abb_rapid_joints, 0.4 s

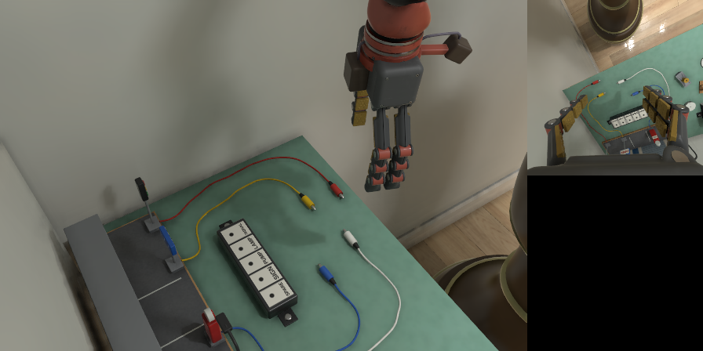R joints 14 7 27 105 -2 41 2, 509 -124 200, -1 -3 -100, 24 97 -3, 110. Torso joints 253. Camera 819 283 734, -22 -61 -76, -93 38 -3
MoveAbsJ [13.7,7.4,27.2,104.7,-2.3,40.6,2.1], vmax, fine, tool0;
g_MoveTo 109.6;
Set_torso [253.1];

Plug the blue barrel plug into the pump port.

MoveAbsJ [7.3,15.1,29.8,99.1,-5.2,35.3,37.8], vmax, fine, tool0;
g_MoveTo 51.2;
